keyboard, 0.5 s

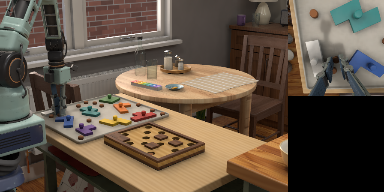R -353 547 1644, 0 100 0, 81 0 -58, 19. Base. Camera 578, 0 29 96, 100 1 0

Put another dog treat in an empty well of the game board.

> d41 r41 s47 x4
